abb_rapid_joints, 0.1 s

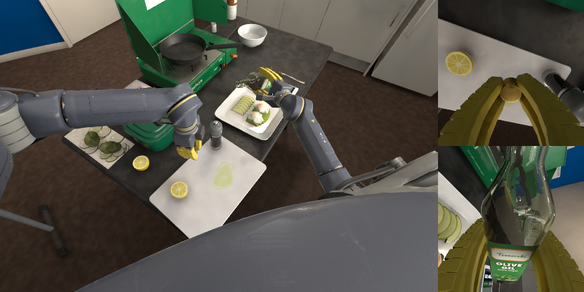R joints 4 27 8 95 -143 27 -92, 674 -471 146, 98 4 -17, 17 -37 91, 59. L joints 78 6 -102 101 -135 93 124, 465 -98 126, 4 -4 -100, 80 -60 6, 18. Camera 85 -28 732, 50 -22 -84, -40 -92 0
T_ROB_R: MoveAbsJ [4.1,26.5,7.6,95.4,-142.7,26.8,-92.1], vmax, fine, tool0;
T_ROB_R: g_MoveTo 59.5;
T_ROB_L: MoveAbsJ [78.0,5.5,-102.4,101.3,-135.0,92.6,124.5], vmax, fine, tool0;
T_ROB_L: g_MoveTo 18.4;

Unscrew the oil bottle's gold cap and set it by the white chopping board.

T_ROB_R: MoveAbsJ [3.8,25.8,10.9,91.7,-143.7,21.9,-93.7], vmax, fine, tool0;
T_ROB_R: g_MoveTo 49.1;
T_ROB_L: MoveAbsJ [74.1,4.2,-104.9,96.0,-135.3,90.1,121.4], vmax, fine, tool0;
T_ROB_L: g_MoveTo 2.9;
